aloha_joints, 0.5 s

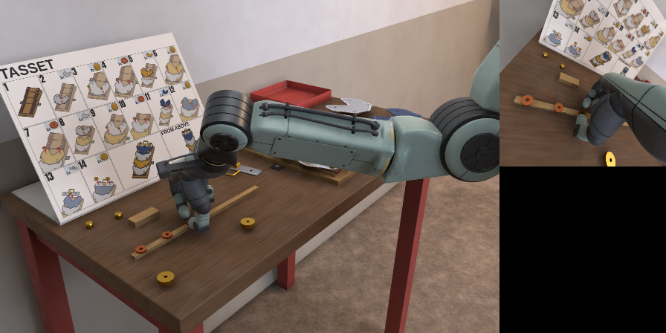R joints -48 20 81 -32 -82 59, 548 383 805, 0 0 -100, 98 -20 0, 8, tips 22 37 129, 24 76 131, 8 52 89, -13 49 79. Torso joints 660. Base. Camera -92 782 1277, 69 -58 -43, -65 -76 -1
[-0.844, 0.355, 1.410, -0.551, -1.428, 1.029, 0.07, 0.022, 0.037, 0.129, 0.024, 0.076, 0.131, 0.008, 0.052, 0.089, -0.013, 0.049, 0.079, 0.660, 0.000, 0.000, 0.000]

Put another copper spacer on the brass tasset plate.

[-0.844, 0.353, 1.411, -0.551, -1.426, 1.030, 0.00, 0.022, 0.039, 0.129, 0.024, 0.067, 0.131, 0.008, 0.052, 0.089, -0.013, 0.049, 0.079, 0.660, 0.000, 0.000, 0.000]
